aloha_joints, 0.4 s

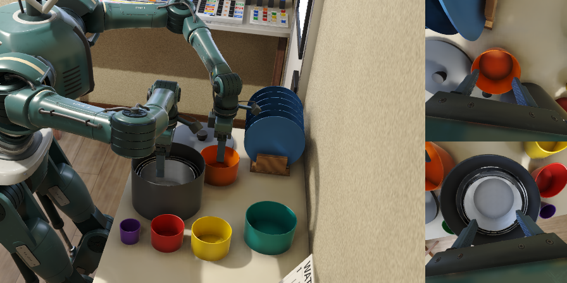R joints 96 26 -105 116 -90 76 -91, 359 -58 135, 0 0 -100, 0 -100 0, 84. L joints 91 23 -106 83 -88 74 -120, 506 92 93, 0 0 -100, 0 -100 0, 72. Torso joints 410. Base. Camera 518 -1336 1081, -2 83 -56, 99 8 8
[1.580, 0.398, -1.853, 1.450, -1.532, 1.294, -2.098, 0.65, 1.684, 0.462, -1.832, 2.033, -1.575, 1.334, -1.585, 0.76, 0.410, 0.000, 0.000, 0.000]

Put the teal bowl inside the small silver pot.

[1.580, 0.398, -1.853, 1.449, -1.532, 1.294, -2.099, 0.65, 1.721, 0.508, -1.789, 1.799, -1.533, 1.384, -1.862, 0.81, 0.410, 0.000, 0.000, 0.000]
